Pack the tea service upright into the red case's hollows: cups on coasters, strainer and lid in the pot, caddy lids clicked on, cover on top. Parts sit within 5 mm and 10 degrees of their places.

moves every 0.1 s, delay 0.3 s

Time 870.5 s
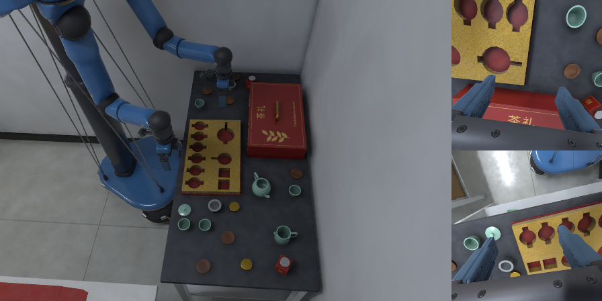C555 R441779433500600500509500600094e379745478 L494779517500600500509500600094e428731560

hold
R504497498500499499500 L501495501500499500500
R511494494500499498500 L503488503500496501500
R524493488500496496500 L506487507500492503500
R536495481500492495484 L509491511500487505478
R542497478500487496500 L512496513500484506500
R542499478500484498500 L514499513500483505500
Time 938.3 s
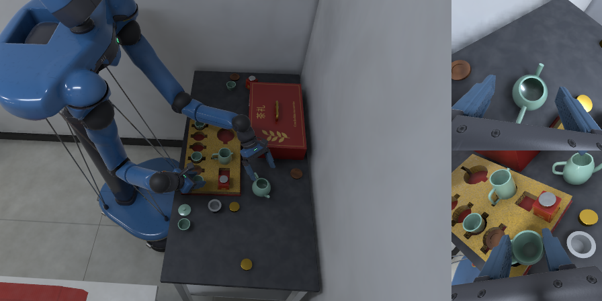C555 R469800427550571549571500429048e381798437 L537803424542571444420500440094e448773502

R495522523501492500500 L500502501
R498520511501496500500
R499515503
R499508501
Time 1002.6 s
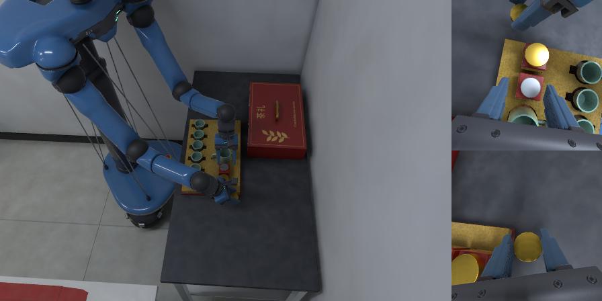C555 R506806409556582515527500404043e407775441 L500799444499590456400500502055e449775524

R487491548501490501500 L531491537495501500500
R486500548500490501500 L531491537495500500500
R488508543501492500500 L531491538495500501500
R491513534501494500500 L531491538495501501500
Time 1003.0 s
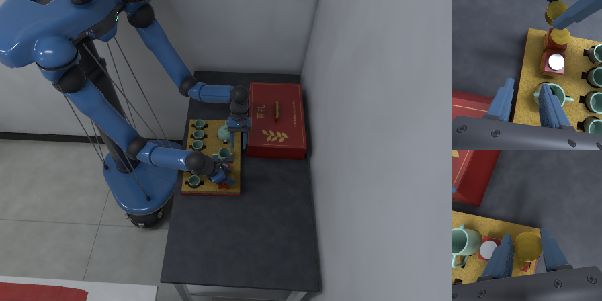C555 R502796424554582521536500407043e406779446 L512794459499586449400500503040e454776531

R495515520500496500500 L532492537495501500500
R498513507500498500500 L532492537495501500500
R500508501 L531492537495501500500
L531491537496500500500
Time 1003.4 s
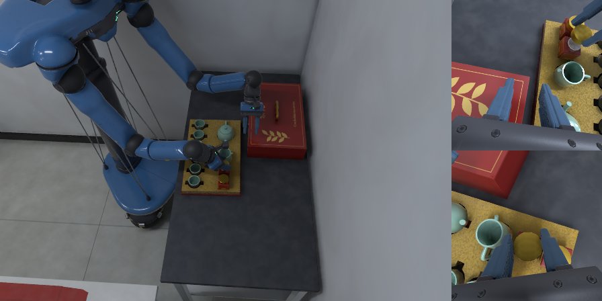C555 R497801442551582527547500412043e400785454 L528790478498581442400500504040e463774543

L531492538496500500500
L532492538495501500500
L532494537495501500500
L530497536495500500500
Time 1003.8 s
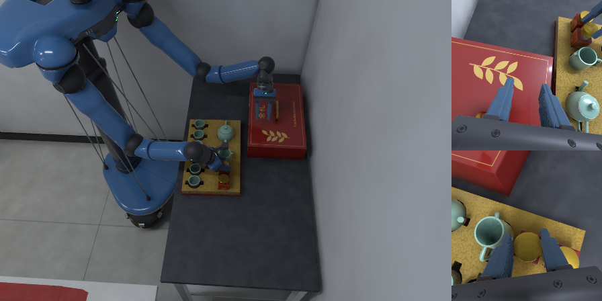C555 R497803442551582527547500412043e399785455 L542786495497577436400500505040e471769552

L525503531496500500500
L520508524497500500500
L512511514
L504512505500500500500
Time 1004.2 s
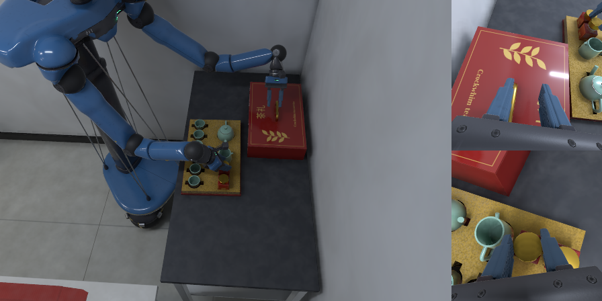C555 R497803442551582527547500412043e399785455 L555786511496572430400500507040e480761560

L500507501
hold
hold
hold
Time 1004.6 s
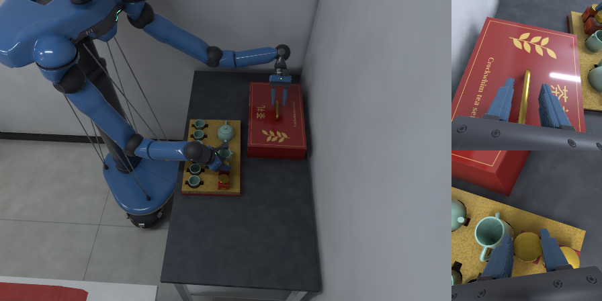C555 R497803442551582527547500412043e399785455 L558790515495571429400500507040e482759562

hold
L500500499
L500500498
R499499499
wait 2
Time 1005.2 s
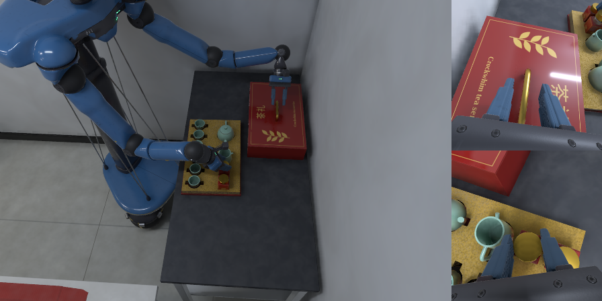C555 R497803442551582527547500412043e399785455 L558790514495571429400500507040e482759562

hold
R503499502497500507500
R505498503493500513500
R504499502492500514500
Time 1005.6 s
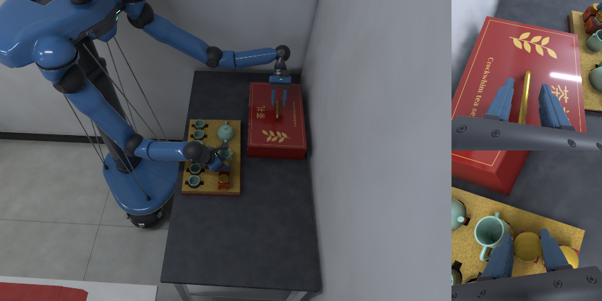C555 R497803442551582527547500412043e399785455 L558790514495571429400500507040e482759562

R502502502493500513500
R501502501496500508500
R499502499
R497502498
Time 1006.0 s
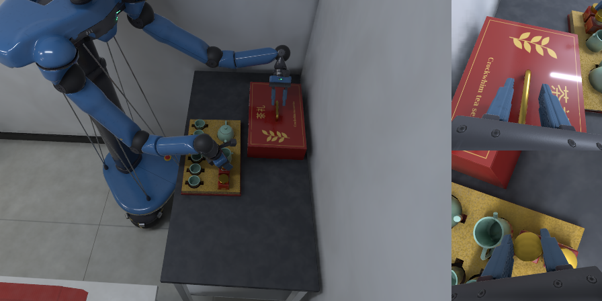C555 R499804443533593518547500412043e409779455 L558790514495571429400500507040e482759562

R495500498500500499500
R496500498503500494500
R498501499506500488500
R498502499508500486500
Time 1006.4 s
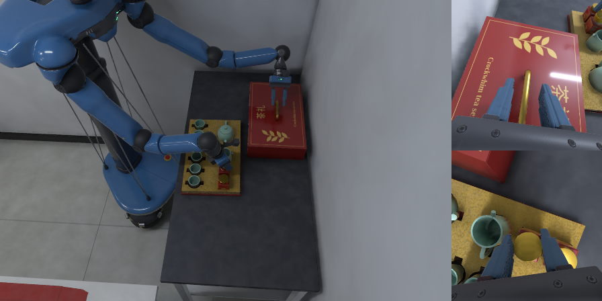C555 R498804442531593517547500412043e410779455 L558790514495571429400500507040e482759562

R498502499507500486500
R500502500504500491500
R501503500
hold
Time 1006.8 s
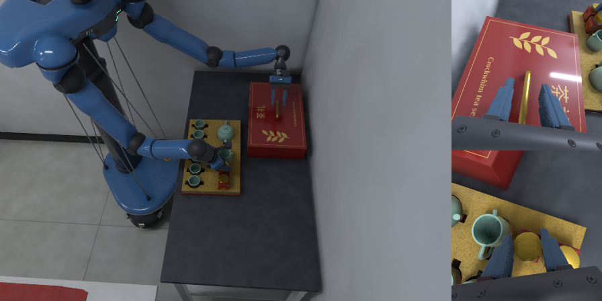C555 R497805442549583526547500412043e400785455 L558790514495571429400500507040e482759562

hold
hold
hold
R499499500500500500511
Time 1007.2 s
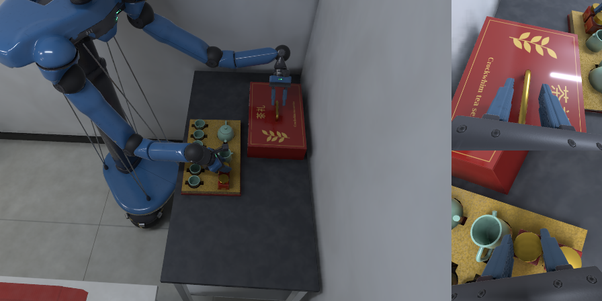C555 R497806442551582527547500412043e399786455 L558790514495571429400500507040e482759562

hold
hold
hold
hold
hold
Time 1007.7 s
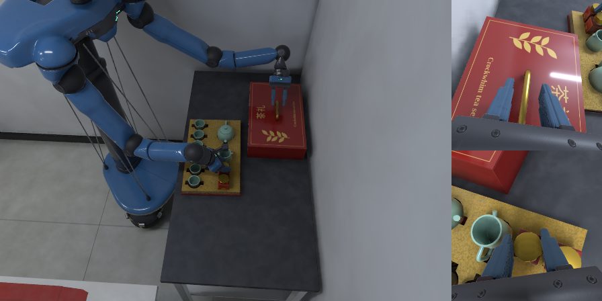C555 R497806442551582527547500412043e399786455 L558790514495571429400500507040e482759562

R500499501
R500496501
R500494501
R500494500
R501495500
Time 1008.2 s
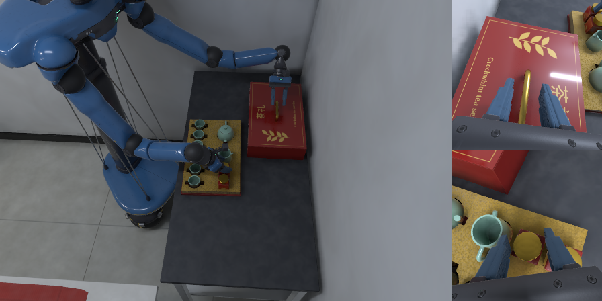C555 R497805442551582527547500412054e399786455 L558790514495571429400500507040e482759562

hold
hold
R499500500500500500475
hold
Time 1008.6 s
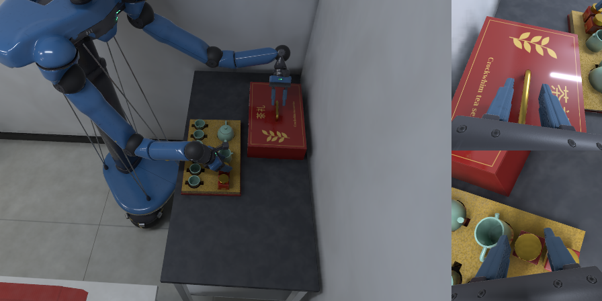C555 R498803442551582527547500412054e400785455 L558790514495571429400500507040e482759562

hold
hold
R500499501
hold
R500500500
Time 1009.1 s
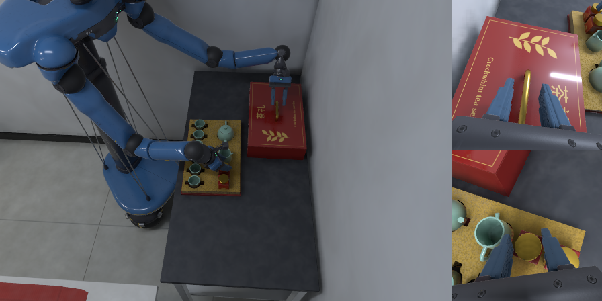C555 R497803442551582527547500412031e399785455 L558790514495571429400500507040e482759562

R500502500
R500504500
R500506500
R499506500
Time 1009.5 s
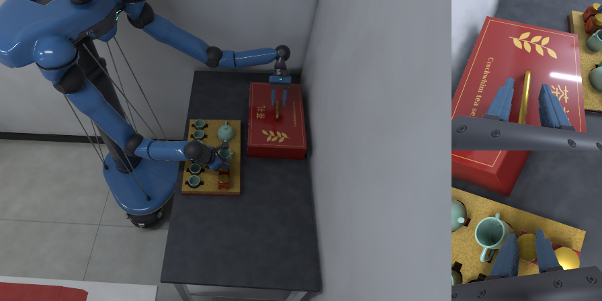C555 R498804442551582527547500412029e399785455 L558790514495571429400500507040e482759562

R499508500
R499511500
R499513500
R499515500
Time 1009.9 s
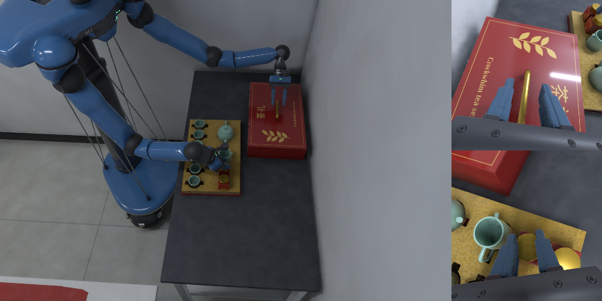C555 R498804442551581527547499412029e399785455 L558790514495571429400500507040e482759562

R500517500
R500519500
R501502499500500502500
hold
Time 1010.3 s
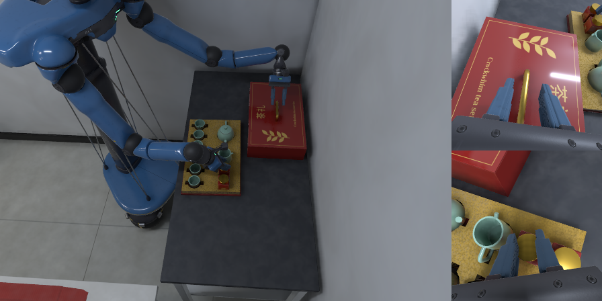C555 R498805442552581527547499412029e399786455 L557790515495571429400500507040e482759562

hold
R499502500
hold
hold
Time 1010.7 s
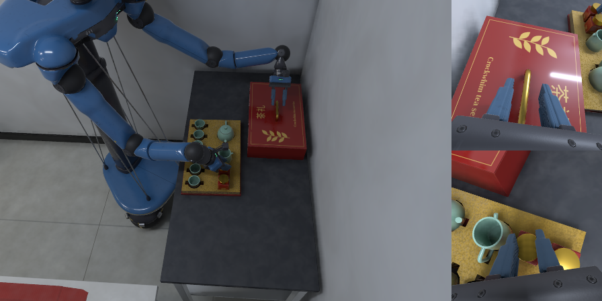C555 R498804442551581527547500412029e399786455 L558790514495571429400500507040e482759562

R499499500500500501500
R499497500500500501525
R500496500
hold
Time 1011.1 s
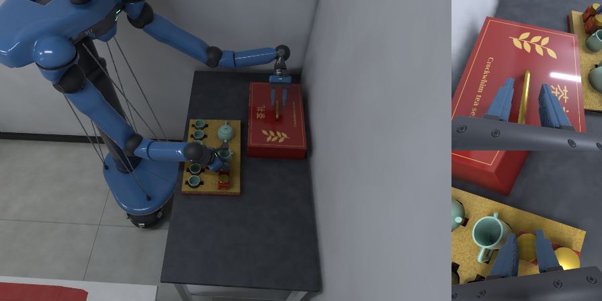C555 R497804442551582527547500412029e399785455 L558790514495571429400500507040e482759562

hold
hold
hold
R500501500
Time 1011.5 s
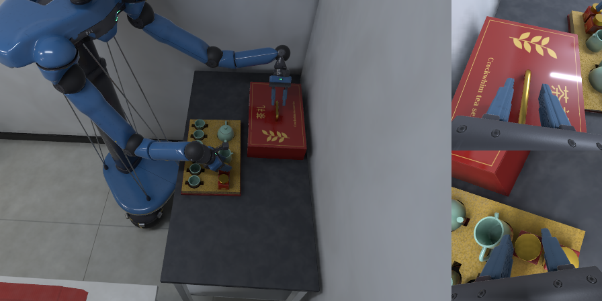C555 R497803442551582527547500412054e399785455 L558790514495571429400500507040e482759562

R499506500
R498510500500500500460
R499507500500500500460
R500502500500500500460
R500500500
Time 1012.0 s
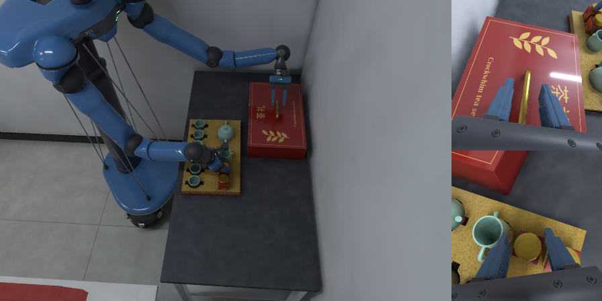C555 R497806442550582527547500412054e399786455 L558790514495571429400500507040e482759562

hold
R499500500500500500460
R499500500500500500490
R500500500500500500490
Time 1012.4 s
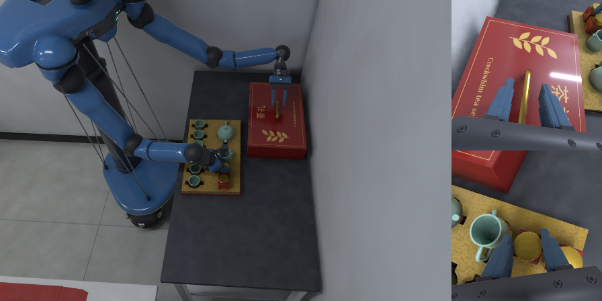C555 R497807442550582527547500412043e398786455 L558790514495571429400500507040e482759562

R500500500500500500490
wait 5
R500497500
R500494500
hold
R499498500
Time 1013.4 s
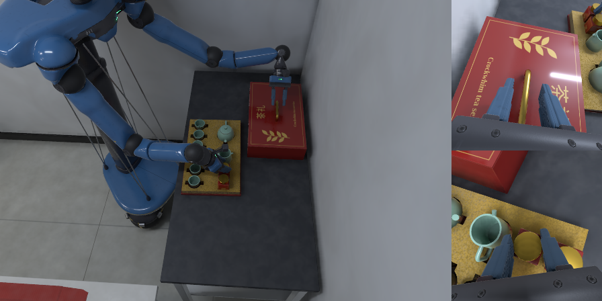C555 R497806442550582527547500412043e398786455 L558790514495571429400500507040e482759562

R499499500501500500500
hold
hold
L499505501
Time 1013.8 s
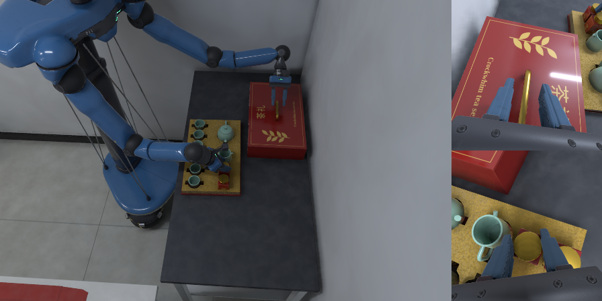C555 R497805442550582528547500412043e399786455 L558790514495571429400500507040e482759562

L498511502
L499514501
L500514500
R500502500 L499511500
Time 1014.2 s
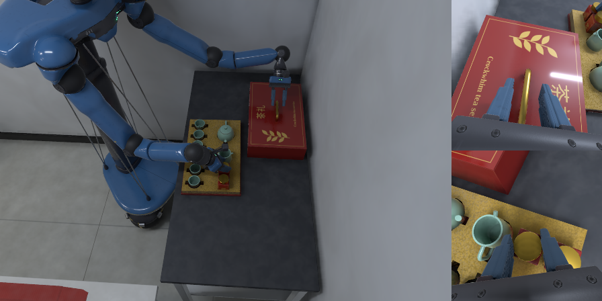C555 R497805442550582528547501412043e399786455 L558793515495571429400500507040e481759562

R500504500 L499508500
R500503500 L500504500
hold
hold
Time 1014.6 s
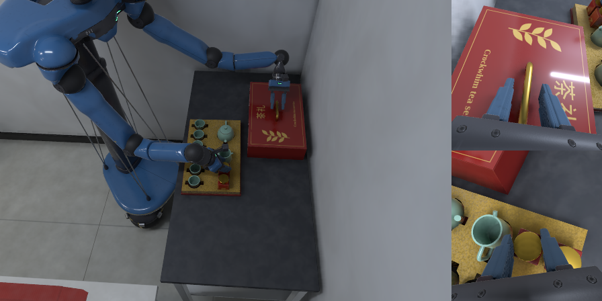C555 R497806442550582528547501412043e399786455 L558798515495571429400500507040e481760562

R499500500499500500511 L499500500500500500460
hold
hold
hold
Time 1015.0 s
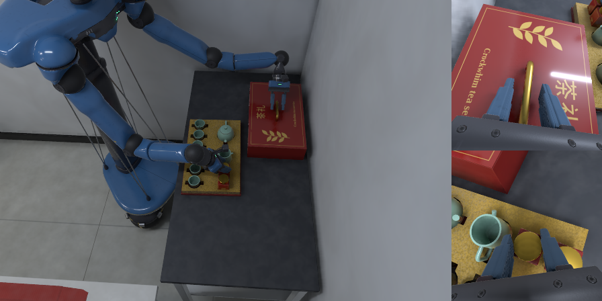C555 R497807442550582528547501412043e399786455 L558798515495571429400500507040e481760562

hold
hold
hold
hold
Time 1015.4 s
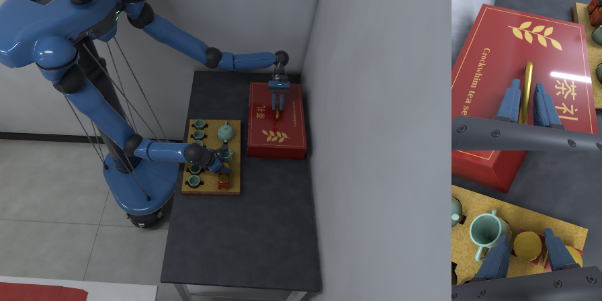C555 R497807442550582527547500412054e398786455 L558798514495571429400500507016e481760562

R500498500 L500498501
R500491500 L500492501
R498484498 L500484500
R491480486501500499500 L500476500
R482481472 L499472500
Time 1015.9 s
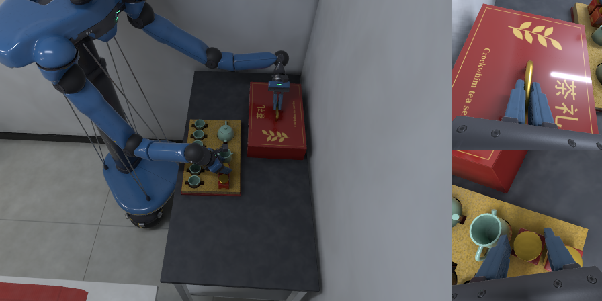C555 R497806441550582527547500412054e398786455 L558798515495571429400500507012e481760562

R477489463501500498500 L499476500
R475499460 L499483500
R475507460501500499500 L499491500
R475512460501500499500
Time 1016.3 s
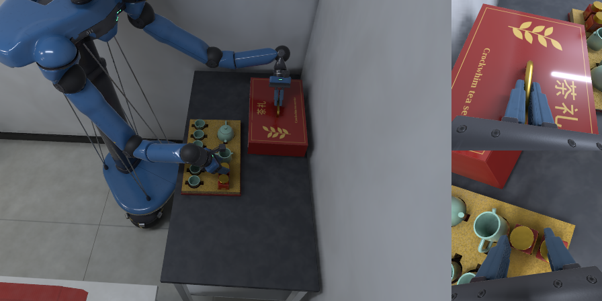C555 R493799435551581528547500412054e399785451 L558790515495571430400500507012e481759562

R475514461501500498500
R475514461
R475514460500500499500
R475514460501500498500
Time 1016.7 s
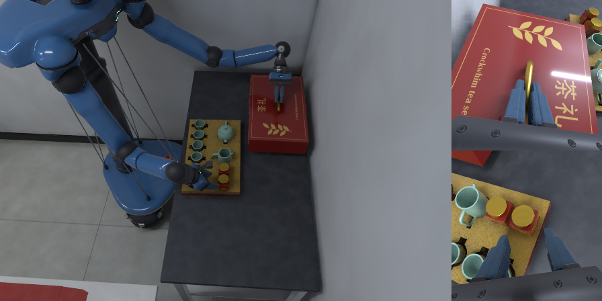C555 R483801417553580529547501412054e393786445 L558786515495571430400500507012e482758562

R476516462
R478517464500500499500
R482518471500500499500
R486519479500500499500
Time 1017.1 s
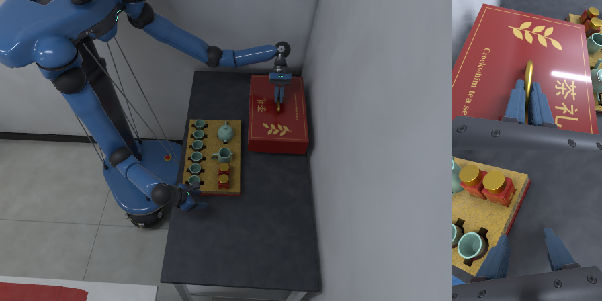C555 R470809397556577531547501412054e387785436 L558786515495571430400500507012e482758562

R492517489
R497513496
R499507499
R499502500
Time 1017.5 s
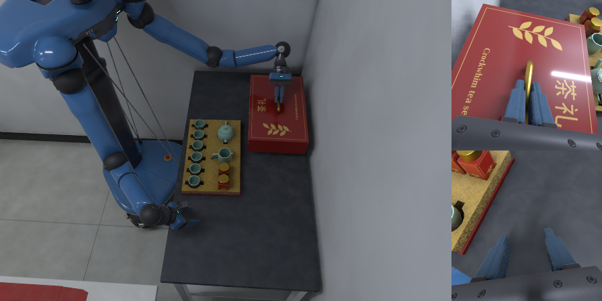C555 R463817385557576531548501412054e385783432 L558786515495571430400500507012e482758562

hold
hold
hold
hold
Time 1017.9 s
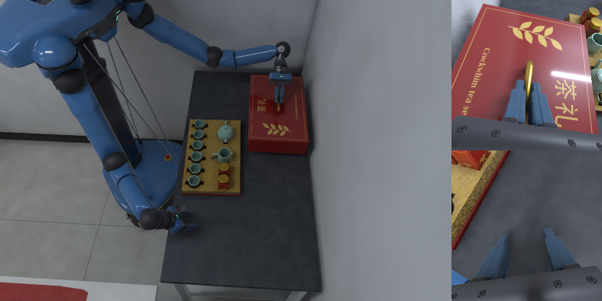C555 R463820385556577531548500412054e384783432 L558786515495571430400500507012e482758562

R500499501 L500498501
hold
L499498501
hold
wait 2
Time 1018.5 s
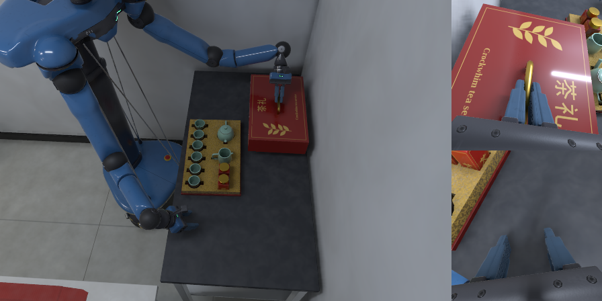C555 R463820385556577531548500412054e384784432 L558786515495571430400500507012e482758562

L496490499
L491482496
L482476490
L474474484
L469475481499500500500
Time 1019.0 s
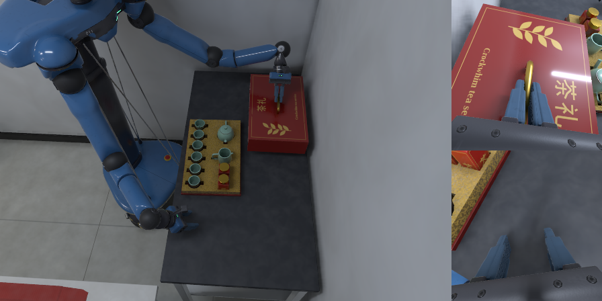C555 R463820385556577531548500412054e384784432 L557783514495571430400500507012e481760562

R499499500 L467478480
L466482479499500500500
L465486478
L464491477
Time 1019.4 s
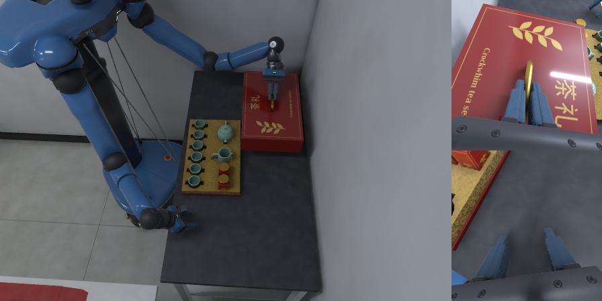C555 R463820385556577531548500412054e384784432 L547774508496571430400500506012e477765559

L463495477
L463497477
L463498477500500500500
L463499477
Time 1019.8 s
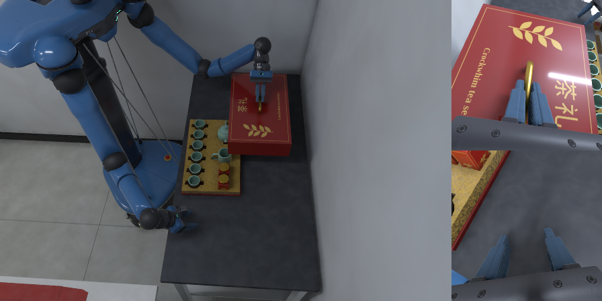C555 R463820385556577531548500412054e384784432 L530768497497571430400500505012e467774553

L463499478499500501500
L463498478
L463498477500499501500
L463499477
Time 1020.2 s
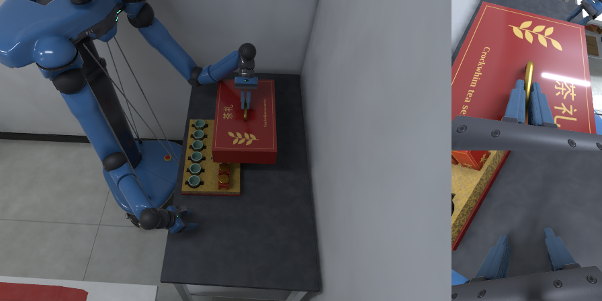C555 R463820385556577531548500412054e384784432 L514768487497571429400501505012e458780549

L463499478
L464501478
L465506479
L470516483500500500500
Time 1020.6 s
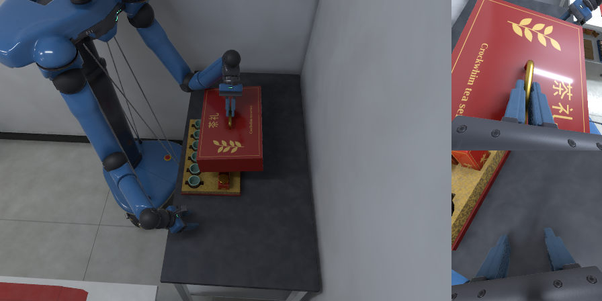C555 R463820385556577531548500412054e384784432 L499768478498571429400500504012e451784545

L478525487
L488531494
L497532499
L500525501
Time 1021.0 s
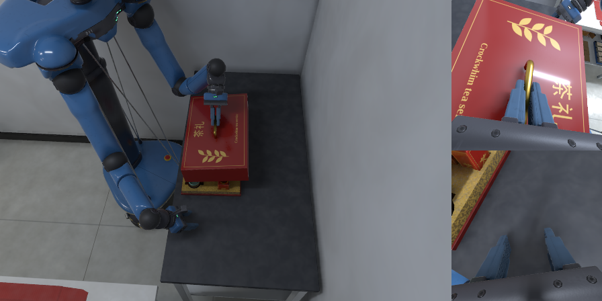C555 R463820385556577531548500412054e384784432 L484774467498571430400500503012e438789544

L500515501
L500507501
hold
hold
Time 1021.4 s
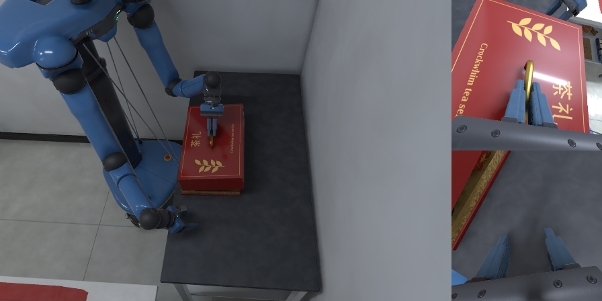C555 R463820385556577531548500412054e384784432 L482787466497571430400500503012e433792548

hold
L499500500500499503500
L499501500500499505500
L500501500500499503500
